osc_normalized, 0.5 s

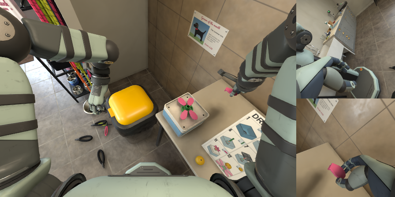R 459 -395 227, 0 0 -100, 54 -84 1, 23, tips 13 21 104, 20 58 105, 5 55 105, -9 36 46. L 388 199 230, 1 0 -100, 96 -28 1, 34, tips 12 -16 105, 20 -63 105, 6 -63 105, -9 -34 55. Base. Head 0 57. Camera 125 -1 701, 54 0 -84, 0 -100 0

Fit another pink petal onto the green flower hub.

[0.016, 0.410, -0.198, 0.002, -0.008, 0.563, 0.78, 0.000, 0.000, 0.000, 0.000, 0.000, 0.000, 0.000, 0.000, 0.000, 0.000, 0.000, 0.000, 0.000, 0.000, 0.000, 0.000, 0.000, 0.000, 0.16, 0.000, 0.000, 0.000, 0.000, 0.000, 0.000, 0.000, 0.000, 0.000, 0.000, 0.000, 0.000, 0.000, 0.000, 0.000, 0.000, 0.000]
